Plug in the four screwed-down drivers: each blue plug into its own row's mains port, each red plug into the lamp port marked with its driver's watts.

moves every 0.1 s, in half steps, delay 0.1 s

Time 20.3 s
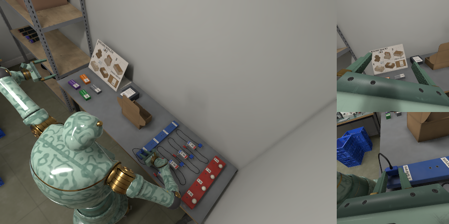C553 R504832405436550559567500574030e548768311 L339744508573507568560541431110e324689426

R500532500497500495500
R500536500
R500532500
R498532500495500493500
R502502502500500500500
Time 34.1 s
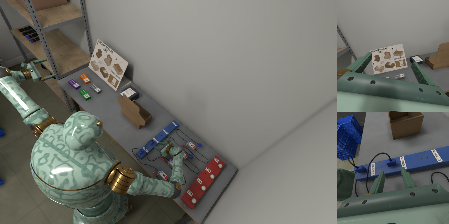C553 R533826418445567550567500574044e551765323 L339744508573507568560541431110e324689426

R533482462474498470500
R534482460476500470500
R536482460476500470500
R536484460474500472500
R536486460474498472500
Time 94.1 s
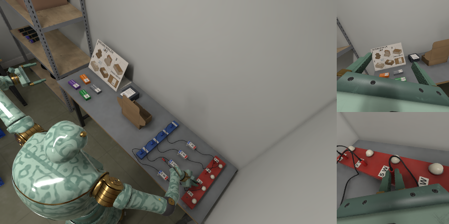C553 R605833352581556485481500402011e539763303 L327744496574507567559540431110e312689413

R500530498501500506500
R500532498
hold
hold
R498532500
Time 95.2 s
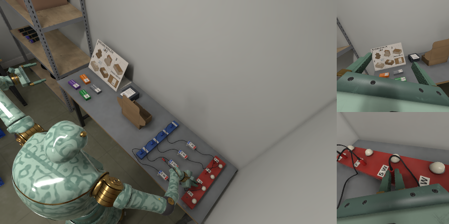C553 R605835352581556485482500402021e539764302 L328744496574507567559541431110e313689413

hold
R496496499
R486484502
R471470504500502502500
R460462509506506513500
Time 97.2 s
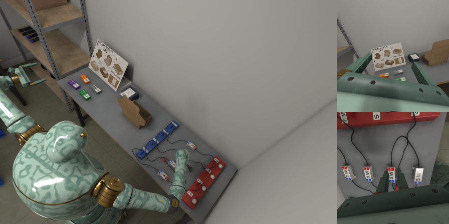C553 R568818378508599509447512416021e543756304 L328744496574507567559541431110e313689413

R456520541518512533500
R456522541518512533500
R457524539520512533500
R457524539520512533500
R459524539520512533500
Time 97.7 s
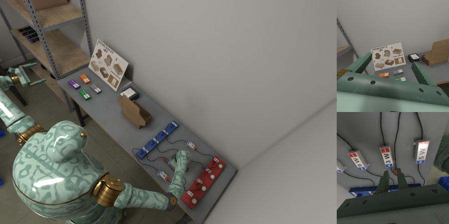C553 R557824388481595526435508424021e540762308 L328744496574507567559541431110e313689413

R458522541518510533500
R459522539516510530500
R461520535515508526500
R475512521510506515500
R491504507
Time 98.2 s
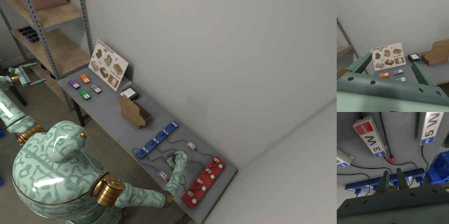C553 R546829398460582541428500431021e536769312 L328744496574507567559541431110e313689413

hold
hold
R500526498500498500497
R499552496500496498500
R497560496
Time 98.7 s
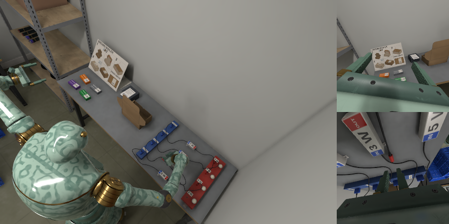C553 R546833398459581542428500431021e534772314 L328744496574507567559541431110e312689413

R500546498
R500528498
R500514500
R500506500
hold
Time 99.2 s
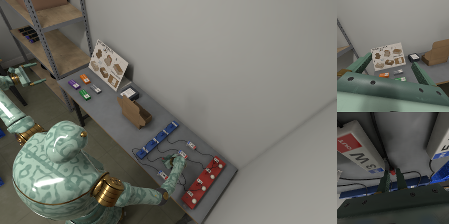C553 R546842398459581542429500430018e532774316 L328744496574507567559541431110e313689413

hold
R498500500500500500482
hold
hold
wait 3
R505470495497498494500e518478486
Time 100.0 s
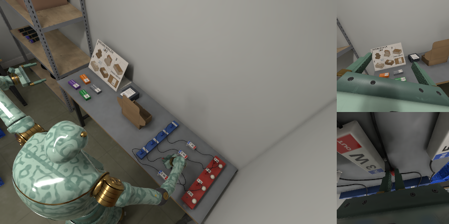C553 R546842398460581542428501430011e532774316 L328744496574507567559541431110e312689413

R510440489494494487500
R517424482489492476500
R519428476484490472500
R523438465480488467500
R528448455480488467500
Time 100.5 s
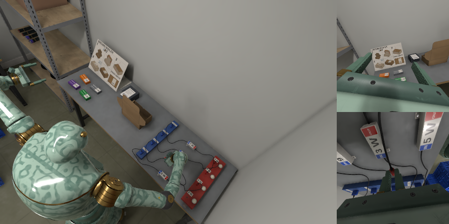C553 R550826393475592530435507425011e540763309 L328744496574507567559541431110e312689413

R531458448482488467500
R532462444482488467500
R532464444482488467500
R532466444480490467500
R530466443480490467500
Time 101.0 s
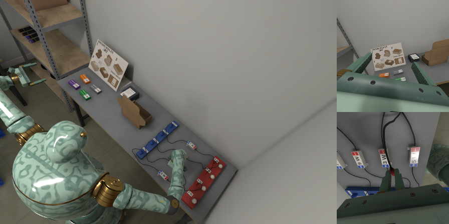C553 R558816379503599513446513417011e543754300 L328744496574507567559541431110e312689413

R530466443480488467500
R532470442480488467500
R534474442482488467500
R536480442482490465500
R540484445480490465500
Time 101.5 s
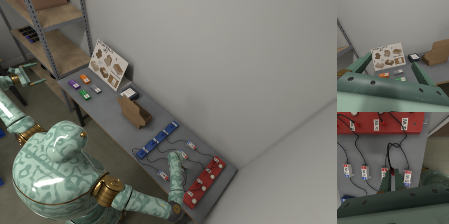C553 R567809364532595499459513410011e544747292 L328744496574507567559541431110e312689413

R542492445480488467500
R543498447480488467500
R545506448482488465500
R547510450482490465500
R547512450482490465500
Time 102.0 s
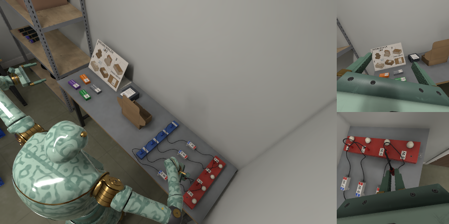C553 R579809350560580490472509404011e543744287 L328744496574507567559541431110e312689413

R545516451480488465500
R538526455480488467500
R525540461482490469500
R512546469489494478500
R503542480497496492500
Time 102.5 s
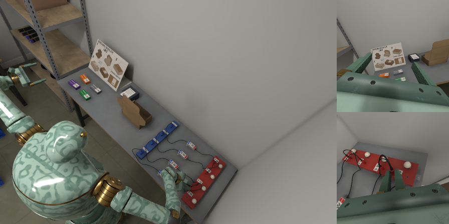C553 R587817340580559485482500402011e542748285 L328744496574507567559541431110e312689413

R497526490
R499510496
hold
hold
R495502479498500498500
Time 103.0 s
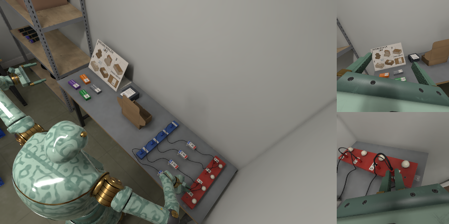C553 R587821338580559486483500402011e541749285 L328744496574507567559541431110e312689413

R491506459
R492518457
R494528469
R498536484498502498500
R499536494
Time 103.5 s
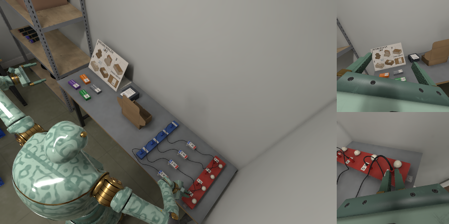C553 R586826330581557485482500402011e540749282 L328744496574507567559541431110e312689413

R500528500500500500500
R498520500
R498514500
R500512500
R500514500
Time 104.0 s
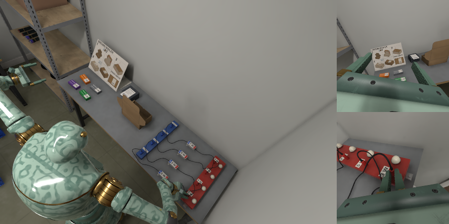C553 R586832330581557485482500402011e540752284 L328744496574507567559541431110e312689413

R500518500
R500522500
R500524500501500504500
R500526500501500506500
R500532500
